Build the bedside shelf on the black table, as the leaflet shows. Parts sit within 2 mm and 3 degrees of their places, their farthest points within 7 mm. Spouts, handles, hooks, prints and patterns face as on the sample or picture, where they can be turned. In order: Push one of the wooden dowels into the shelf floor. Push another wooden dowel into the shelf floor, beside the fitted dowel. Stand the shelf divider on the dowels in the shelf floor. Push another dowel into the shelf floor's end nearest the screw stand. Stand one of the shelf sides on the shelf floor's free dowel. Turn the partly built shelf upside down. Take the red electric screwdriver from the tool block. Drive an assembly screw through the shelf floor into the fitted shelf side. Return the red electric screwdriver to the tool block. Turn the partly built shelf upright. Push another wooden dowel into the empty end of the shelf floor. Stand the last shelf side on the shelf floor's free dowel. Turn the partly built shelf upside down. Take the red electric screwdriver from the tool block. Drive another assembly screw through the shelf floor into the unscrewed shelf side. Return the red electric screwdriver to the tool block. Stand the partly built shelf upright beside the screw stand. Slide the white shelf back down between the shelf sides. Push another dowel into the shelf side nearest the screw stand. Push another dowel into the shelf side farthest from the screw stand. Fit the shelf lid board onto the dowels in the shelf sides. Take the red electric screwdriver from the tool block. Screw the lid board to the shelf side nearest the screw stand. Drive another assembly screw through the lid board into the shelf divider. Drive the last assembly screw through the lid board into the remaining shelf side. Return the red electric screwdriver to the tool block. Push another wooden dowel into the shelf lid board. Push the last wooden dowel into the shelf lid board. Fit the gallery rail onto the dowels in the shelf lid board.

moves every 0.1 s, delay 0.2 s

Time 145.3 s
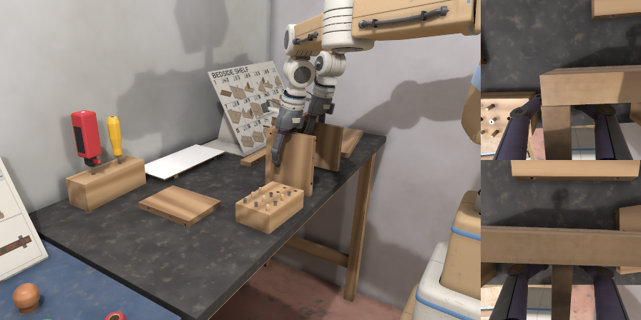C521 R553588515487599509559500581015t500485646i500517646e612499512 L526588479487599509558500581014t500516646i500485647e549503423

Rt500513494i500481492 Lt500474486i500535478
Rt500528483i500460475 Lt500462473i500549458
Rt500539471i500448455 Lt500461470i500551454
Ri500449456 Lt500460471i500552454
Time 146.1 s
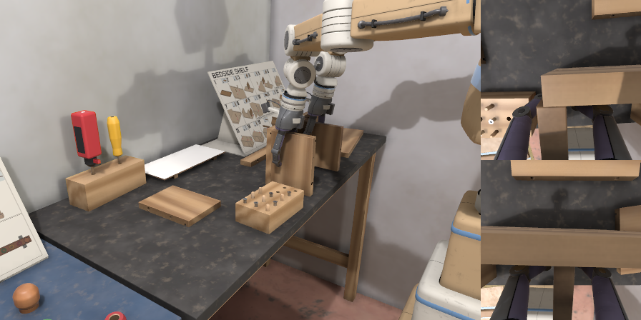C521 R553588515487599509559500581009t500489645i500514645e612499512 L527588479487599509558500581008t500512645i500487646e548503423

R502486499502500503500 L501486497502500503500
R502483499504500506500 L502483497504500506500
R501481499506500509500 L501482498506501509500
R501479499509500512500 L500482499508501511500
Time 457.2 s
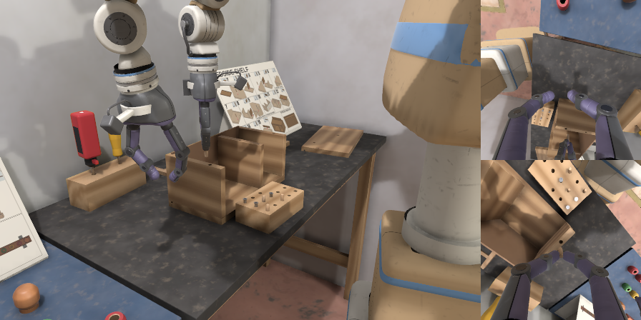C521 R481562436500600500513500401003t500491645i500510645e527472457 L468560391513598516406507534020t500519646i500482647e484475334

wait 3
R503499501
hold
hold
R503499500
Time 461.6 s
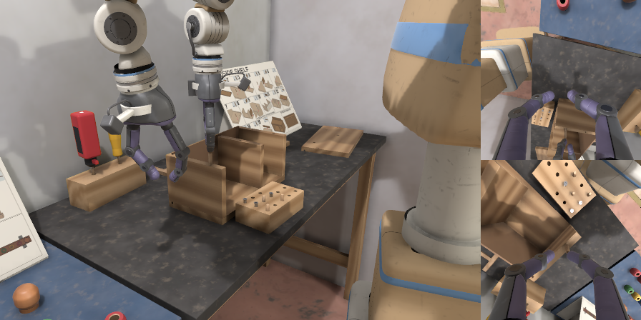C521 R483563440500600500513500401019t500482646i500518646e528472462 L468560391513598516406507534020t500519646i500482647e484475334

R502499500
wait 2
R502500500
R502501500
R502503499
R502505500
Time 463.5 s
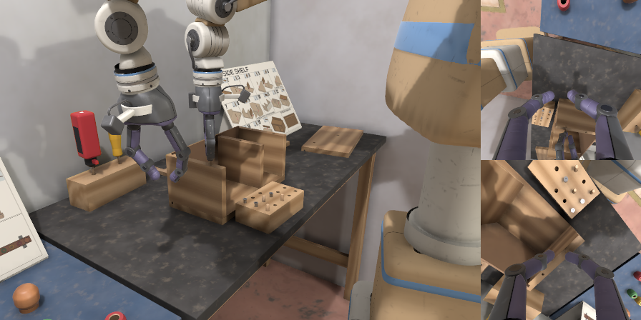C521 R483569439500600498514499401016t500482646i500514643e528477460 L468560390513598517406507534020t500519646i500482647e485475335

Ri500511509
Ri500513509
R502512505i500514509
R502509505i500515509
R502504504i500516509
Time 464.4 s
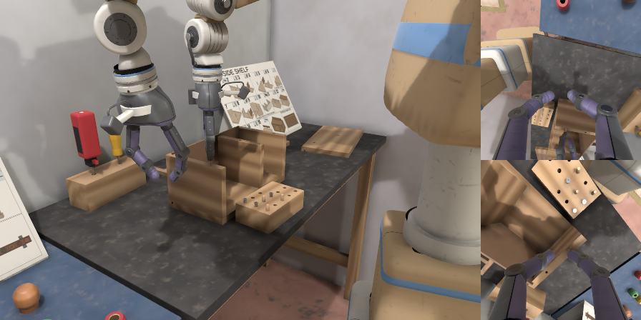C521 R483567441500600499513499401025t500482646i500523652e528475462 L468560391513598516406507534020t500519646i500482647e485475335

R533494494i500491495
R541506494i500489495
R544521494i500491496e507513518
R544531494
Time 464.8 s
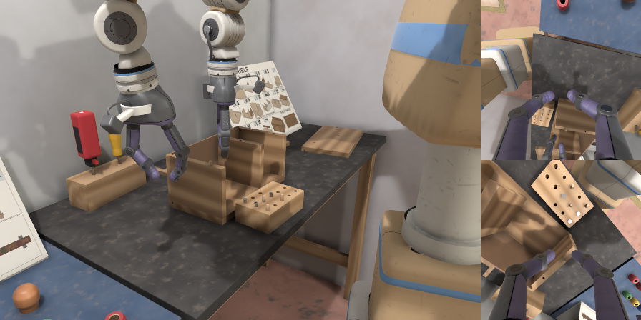C521 R495566438499600500513500401022t500483646i500521649e531474471 L468560391513598517406507534020t500519646i500482647e484475334

R537531495
R529526496
R518518496
R511510498
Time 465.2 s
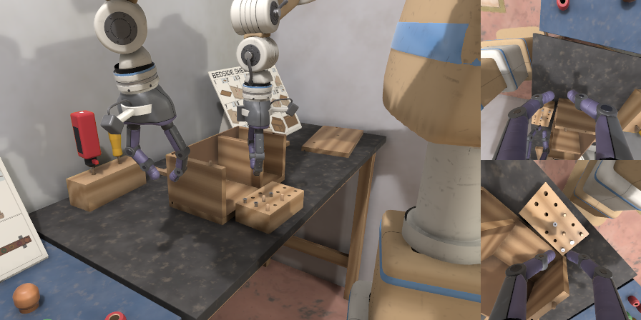C521 R510578436500600500513500401018t500483646i500517647e534482476 L468560391513598516406507534020t500519646i500482647e484475334

R505504499
hold
hold
hold
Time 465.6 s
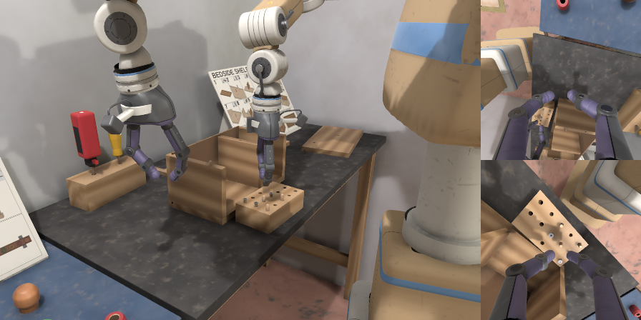C521 R513581436500600500513500401018t500483646i500517647e535484476 L468560391513598516406507534020t500519646i500482647e484475334

hold
hold
R500498499
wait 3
R501503500
R501508500
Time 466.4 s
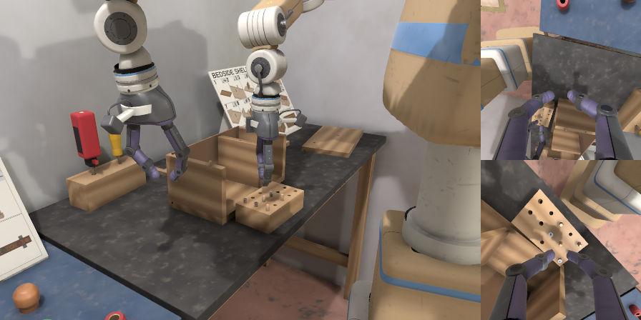C521 R512581436500600500513500401018t500483646i500517647e535484476 L468560391513598516406507534020t500519646i500482647e484475334

R501513499
R501516499
R501517500
R501516499
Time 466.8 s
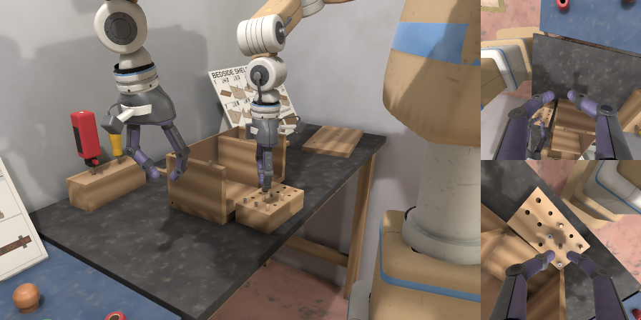C521 R512587436500600500513500401018t500483646i500517647e535488475 L468560391513598516406507534020t500519646i500482647e484475334

R501511499
R501506500t500505500i500494500
R501502500
R501500500t500505500i500494500
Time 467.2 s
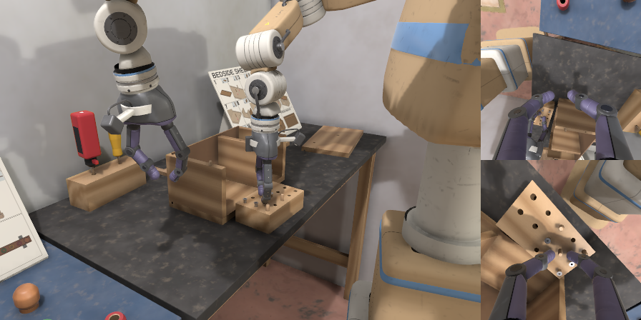C521 R512592436500600500513500401016t500484646i500516647e535492473 L468560391513598516406507534020t500519646i500482647e484475334

Rt500502499i500496498
Rt500506498i500491497
Rt500502499i500496498
Rt500506498i500492497
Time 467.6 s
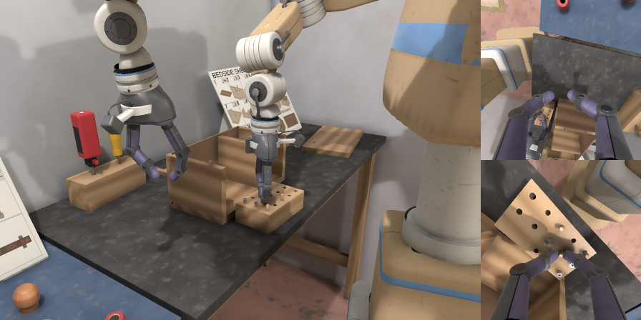C521 R512592436500600500513500401004t500489645i500510646e535492473 L468560391513598516406507534020t500519646i500482647e484475334

Rt500509496i500487494
R501496500
R501493500i500486494
R501487501
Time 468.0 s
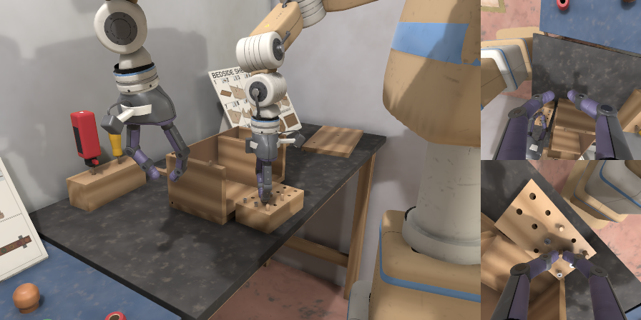C521 R512592436500600500513500401003t500490645i500509646e535492474 L468560391513598516406507534020t500519646i500482647e484475334

R502481503
R503475510t500509496
R505469519i500486494
R506464529
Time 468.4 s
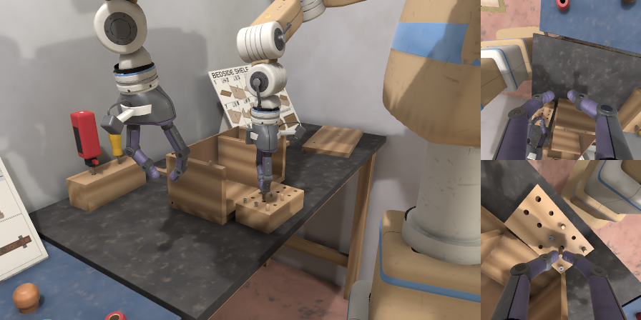C521 R513585438499600500513500401002t500490645i500509646e536487477 L468560391513598516406507534020t500519646i500482647e484475334

R507460538
R508459544
R509461546
R509467548e529472527
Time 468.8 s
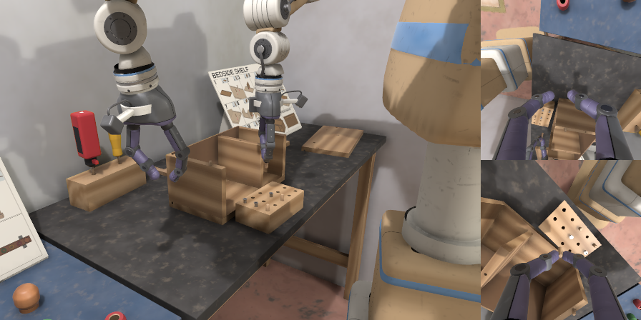C521 R515569453499600500513500401002t500490645i500509646e544476491 L468560391513598516406507534020t500519646i500482647e484475334

R509473550e530473524
R509482554e532480523
R510491555e530491519
R509500549
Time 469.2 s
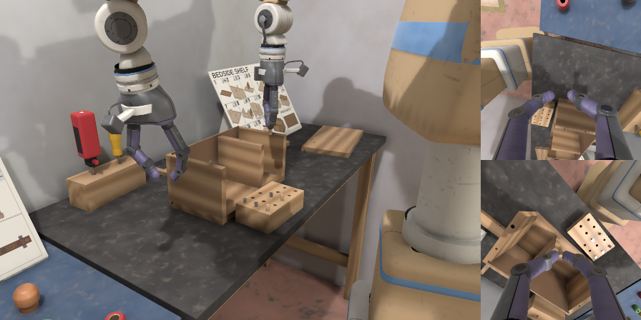C521 R518558475499600500513500401002t500490645i500509646e558465503 L468560391513598516406507534020t500519646i500482647e484474334

R508506541
R506509529
R504509517
R503506507
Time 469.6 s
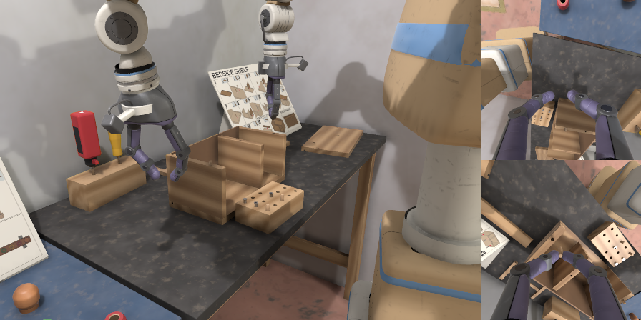C521 R522561494500600499513499401002t500490645i500509646e567466508 L468560391513598516406507534020t500519646i500482647e484475334

R502503501
hold
hold
hold
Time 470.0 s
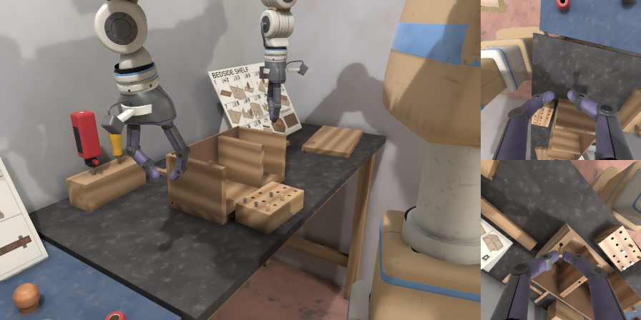C521 R522563495500600500513500401002t500490645i500509646e568468509 L468560391513598516406507534020t500519646i500482647e484475334

hold
hold
R501498497
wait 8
R501499499500500501500
R502501499499500502500
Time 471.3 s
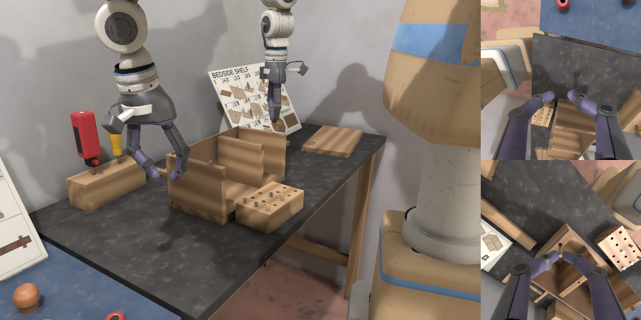C521 R522563495500600500513500401002t500490645i500509646e568468509 L468560391513598516406507534020t500519646i500482647e484475334

R503502499499500503500
R503503500499500503500
R502504500498500503500
R502505499499500503500
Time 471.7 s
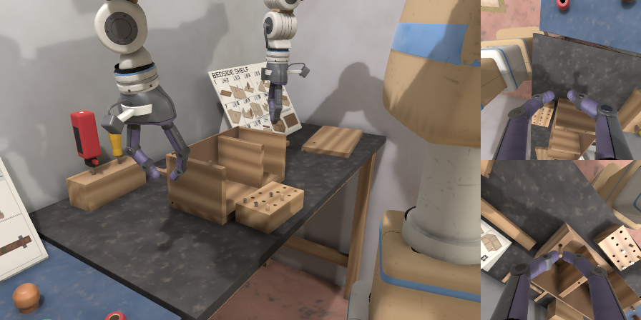C521 R522564495496600499513499401002t500490645i500509646e570469510 L468560391513598516406507534020t500519646i500482647e484475334

R502504499
R502503499500500501500
R501502499
R500502499
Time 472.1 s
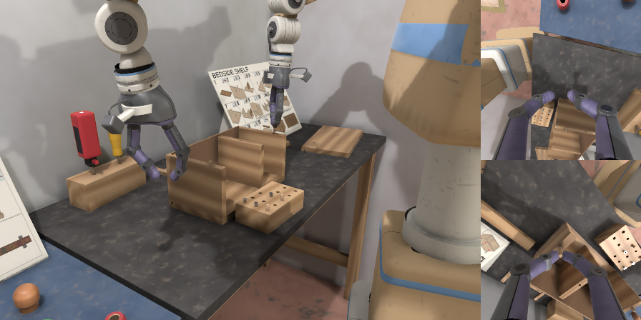C521 R523567495494600497514498401002t500490645i500509646e572470511 L468560391513598516406507534020t500519646i500482647e484475334

hold
hold
hold
R502498499t500507497i500489495
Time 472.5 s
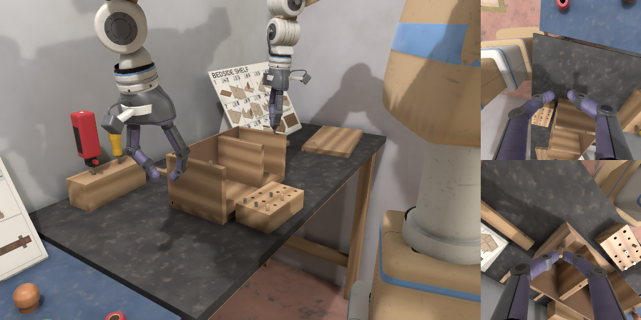C521 R522568495493600497513498401002t500490645i500509646e572471511 L468560391513598516406507534020t500519646i500482647e484475334

Rt500502499i500496498
R502497499t500499500i500501500
Rt500497500i500503500
R502497499t500495500i500504500
R501496499500500499500t500492500i500507500
R500495499501500498500t500495500
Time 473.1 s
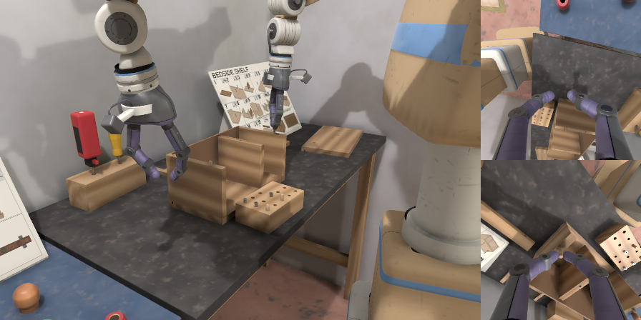C521 R523567495494600497513498401007t500488645i500511646e573471511 L468560391513598516406507534020t500519646i500482647e484475334

R500493498501500498500t500497501
R500491500502500497500
R501490502502500497500
R501491505501500497500
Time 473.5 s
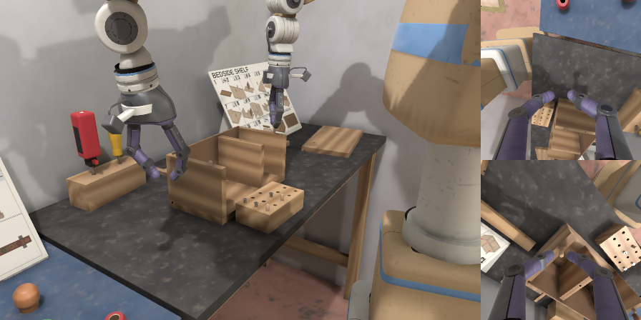C521 R523566495496600498513499401020t500481646i500517646e571469510 L468560391513598516406507534020t500519646i500482647e484475334

R500493506
R500496506501500499500
R500498504
R500499502
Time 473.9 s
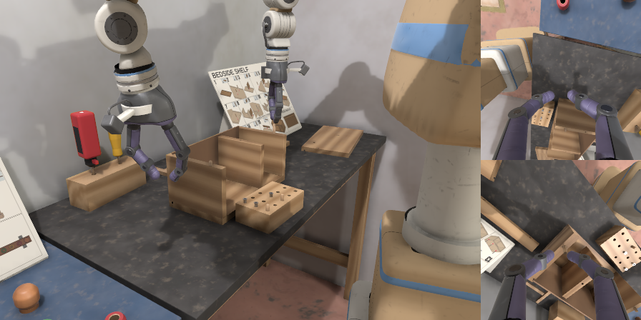C521 R523563498499600499513499401020t500481646i500518646e570468510 L468560391513598516406507534020t500519646i500482647e484475334

hold
hold
hold
R501499498
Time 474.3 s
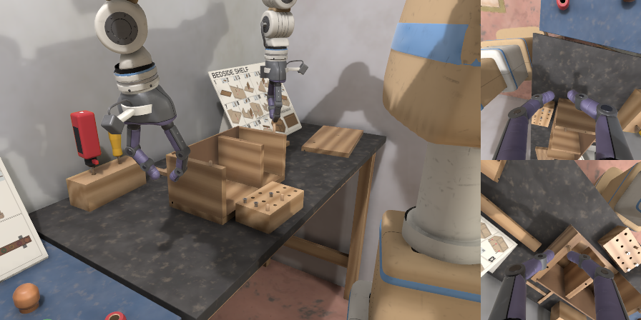C521 R523563499500600500513500401020t500481646i500518646e569468509 L468560391513598516406507534020t500519646i500482647e484475334

R501500499
R501503499
R501505499
R501506498
R501508499
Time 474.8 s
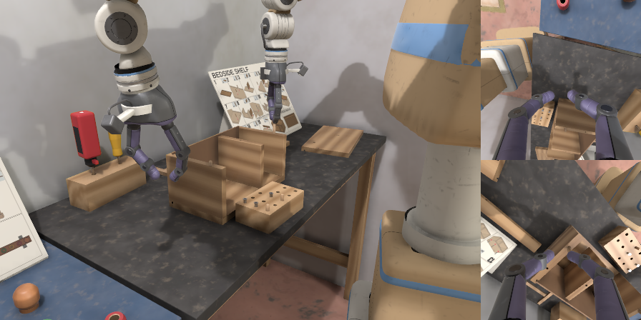C521 R523564499500600500513500401020t500481646i500518646e569469509 L468560391513598516406507534020t500519646i500482647e484475334

R500510499i500501501
R500511500i500502502
R500512500
R500513501i500503504
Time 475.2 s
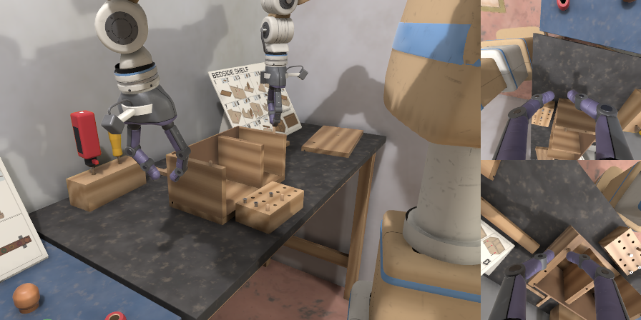C521 R523567499500600500513500401018t500481646i500516644e568470509 L468560391513598516406507534020t500519646i500482647e485475335

R500514501i500504504
R500513501i500505505
R500512502i500506506
R500512502i500508507
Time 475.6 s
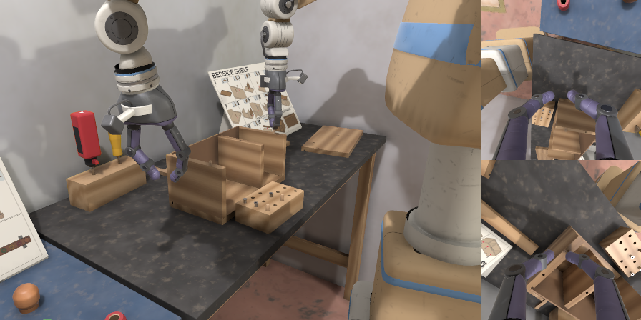C521 R523569498500600499514499401017t500481646i500515643e568472509 L468560390513598517406507534020t500519646i500482647e485475335

hold
Ri500510508
Ri500512508
Ri500513509
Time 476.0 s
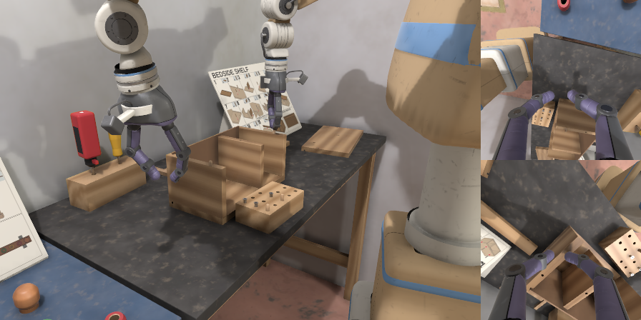C521 R523569498500600499514499401016t500481646i500514643e567472509 L468560390513598517406507534020t500519646i500482647e485475335

R500511503i500514509
R500507503i500515509
R500503503i500516509
R501496502i500516508
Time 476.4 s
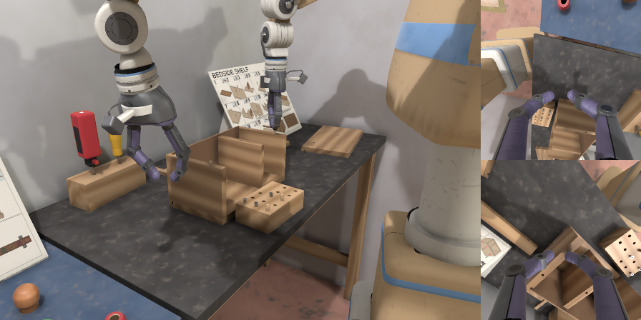C521 R523569498500600499514499401017t500481646i500514645e568472509 L468560390513598517406507534020t500519646i500482647e485475335

R502490501501502500500i500515506
R507486503501507500500
R513481509501513500500t500499500i500498497
R521484516501521500500t500487500i500504495
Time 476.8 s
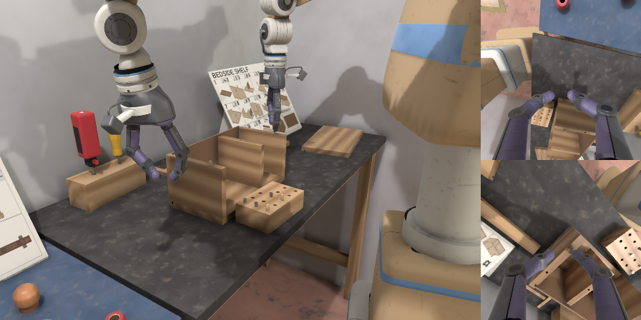C521 R524565501500600500507500400032t500481646i500529652e570470510 L468560391513598516406507534020t500519646i500482647e485475335

R525491522500528500500t500475500i500515495
R528499527500533500500t500466500i500529497
R531506530500537500500t500467499i500532498
R532513531501538500500t500478499
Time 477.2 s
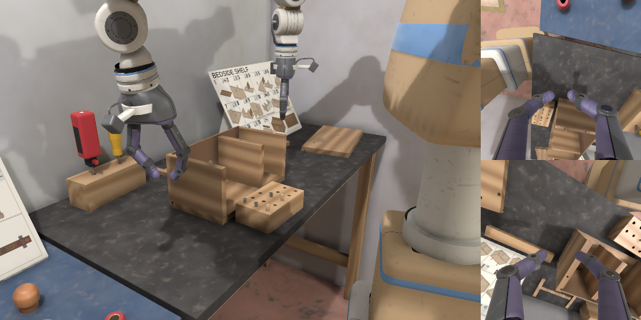C521 R533562510500600500472500404065t500458647i500540648e581470514 L468560391513598516406507534020t500519646i500482647e484475334

R532518531501538500500e523509503
R532520530500538500500e519506502
R533521531500539500500e518510501
R532521531500538500500e514512501
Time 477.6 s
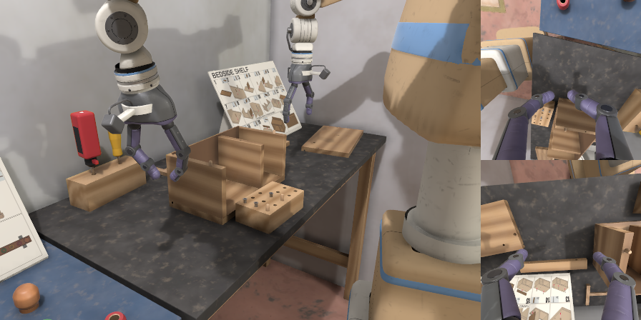C521 R546570523500600500425500434109t500437646i500562647e593473516 L468560391513598516406507534020t500519646i500482647e484475334

R532521531501538500500e511510500
R532521531501538500500
R532521530501537500500
R531520529501536500500
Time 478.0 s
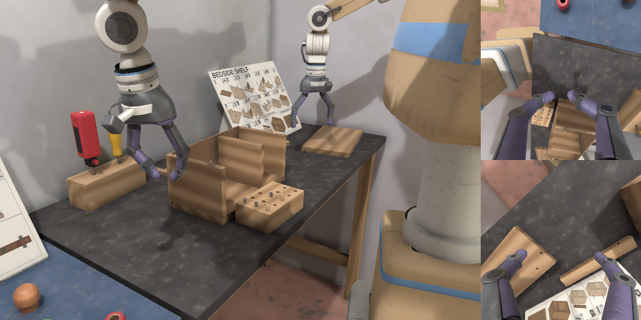C521 R559579537500600499401500484110t500437646i500563646e599478516 L468560391513598516406507534020t500519646i500482647e484475334

R529519527501534500500
R524515522501529500500
R518511517501522500500
R511506510501513500500
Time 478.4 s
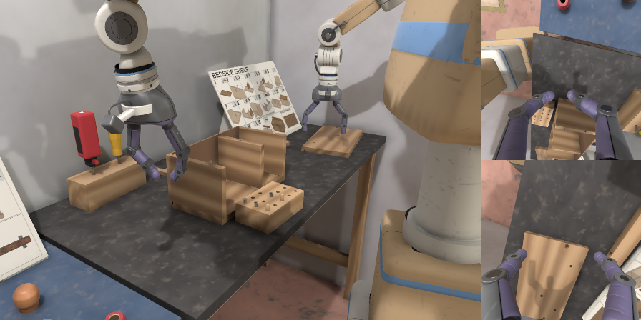C521 R571588549500600500405500532110t500437646i500563646e599483515 L468560391513598516406507534020t500519646i500482647e484475334

R506502504500506501500
hold
hold
hold
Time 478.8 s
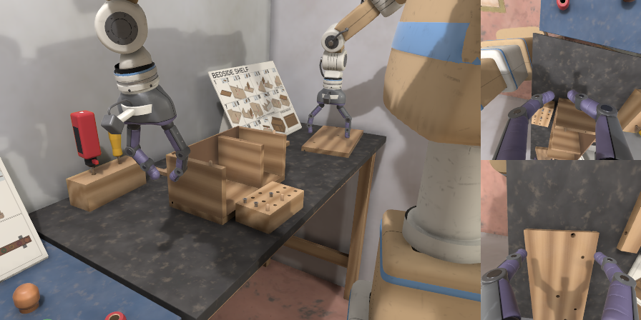C521 R574590552500600499410500544110t500437646i500563646e598485515 L468560391513598516406507534020t500519646i500482647e484475334

R500501498501500500500e498505501
R501505499e497509500
R501510499500501500500
R501513499500502500500
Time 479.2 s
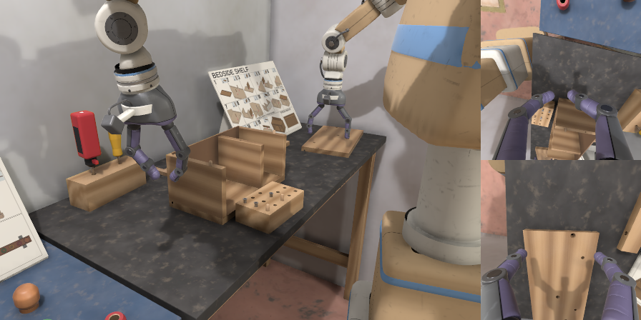C521 R574592552500600500410500544110t500437646i500563646e598486515 L468560391513598516406507534020t500519646i500482647e484476334

R500516498
R501516499
R501513499
R501511498
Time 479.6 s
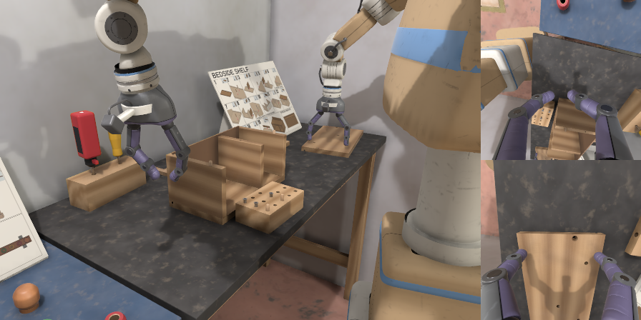C521 R574598552500600500411500546110t500437646i500563646e594491514 L468560391513598516406507534020t500519646i500482647e484475334

R501507498
R501507498500501499500
Ri500500501
R501507498
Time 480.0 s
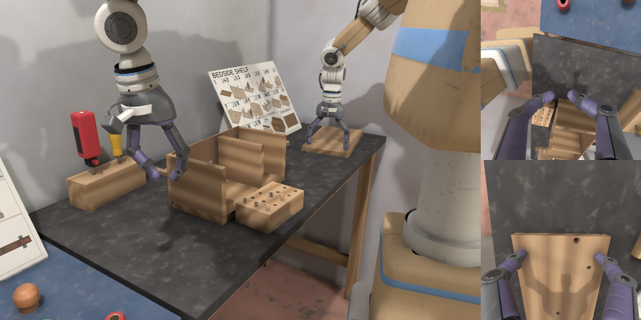C521 R574601552500600500411500546110t500436646i500563646e592494513 L468560391513598517406507534020t500519646i500482647e484475334

Rt500500501
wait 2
R500508496t500501501
R499508494500499500500
R497508491
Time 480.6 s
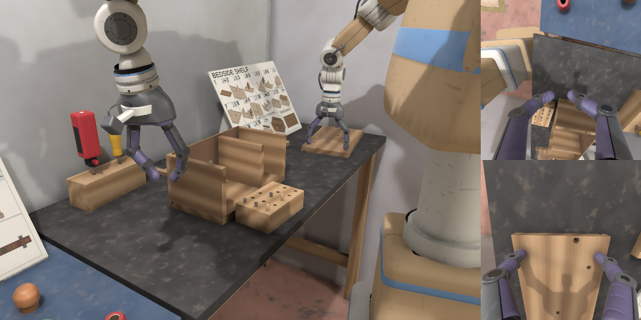C521 R574601552500600500411500546111t500436646i500563646e592494513 L468560391513598516406507534020t500519646i500482647e484475335

R494508487i500500502
R491507482499498501500
R489507480t500503501i500497502
R489507480t500505502i500495502
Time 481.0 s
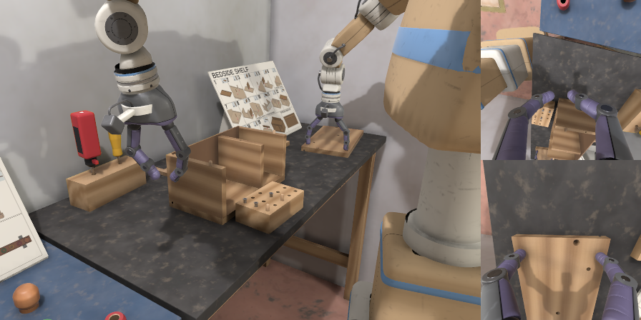C521 R573601550500600501411500546117t500433645i500567646e594492514 L468560391513598516406507534020t500519646i500482647e484475335

R489507480t500511502i500487503
R489506480t500516503i500480504
R490507480499499500500t500518503i500476504
R490507480
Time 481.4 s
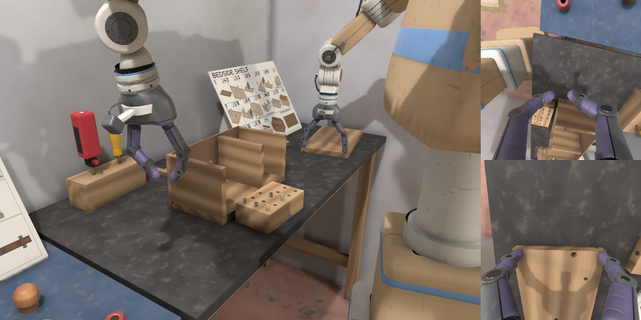C521 R569601545500600501411500545122t500431645i500569646e595491514 L468560391513598516406507534020t500519646i500482647e484475335

R489507479
R490507480
R492507480t500509501
R493507479i500482503
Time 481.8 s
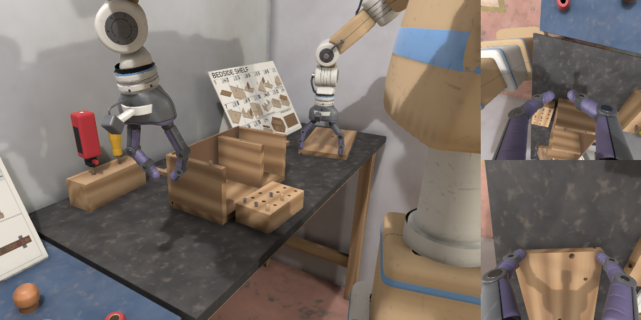C521 R564601539499600502411498545102t500445647i500563646e596490514 L468560391513598516406507534020t500519646i500482647e485475335

R493506479t500488498i500502500e485503498
R493506479
R492506480i500503500
R492504481
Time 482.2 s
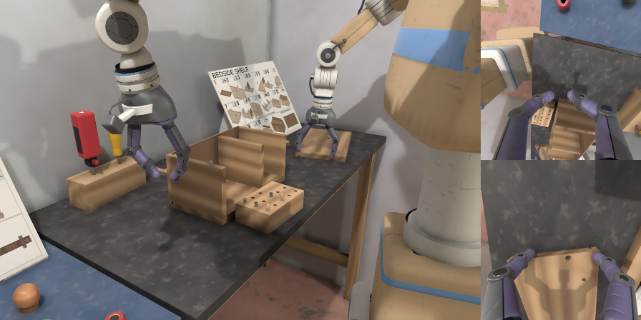C521 R560601532497600502411496546108t500440647i500565646e596490514 L468560391513598516406507534020t500519646i500482647e485475335

R491503481i500495502
R491503481i500492503
R492503481i500490503
R492503480i500488504
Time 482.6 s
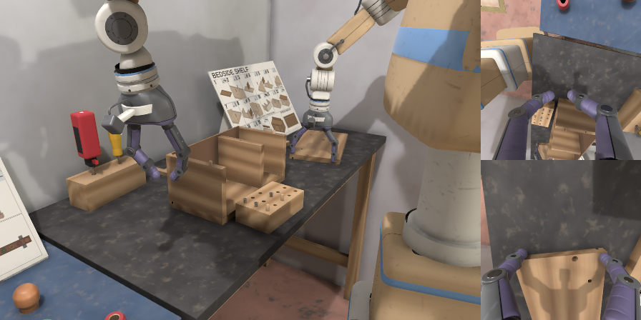C521 R557602527497600502411497546118t500436646i500571644e594490514 L468560391513598516406507534020t500519646i500482647e484475334

R493503481i500486504
R493503483i500485505
R494503484i500483505
R496503487i500482505
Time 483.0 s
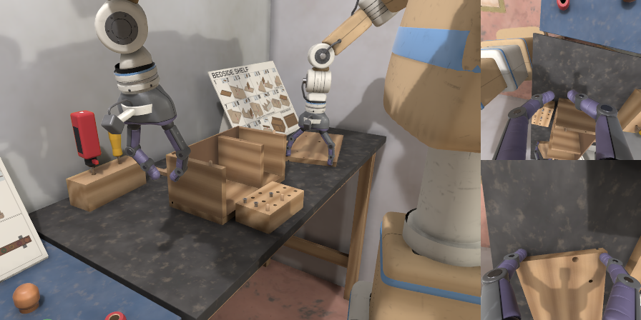C521 R553602520497600502411496546118t500436646i500570644e592491514 L468560391513598516406507534020t500519646i500482647e484475334

R498503489i500482504
Ri500481504
Ri500480504
Ri500480504
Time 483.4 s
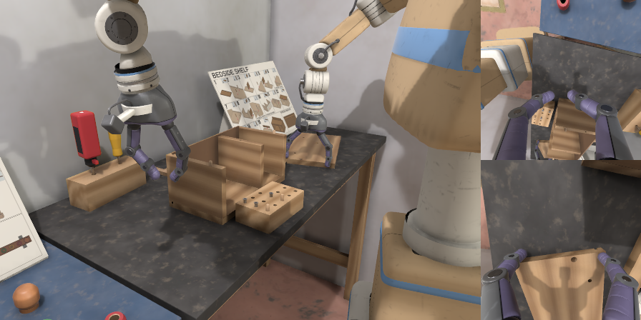C521 R551602517497600502411496546115t500436646i500568645e591491514 L468560391513598516406507534020t500519646i500482647e484475334

Ri500479504
hold
R503503495498498497500i500478504
R503500496i500477504
R503495497499499497500i500478504
R503489499500500498500
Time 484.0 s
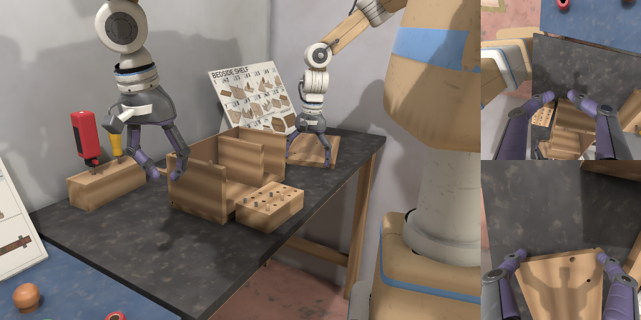C521 R550601517496600502411495546112t500436646i500565646e591491514 L468560391513598516406507534020t500519646i500482647e484475334

R502483500500500499500
R500478500500500500500i500505499
R500479499i500515497
R500483499i500516497
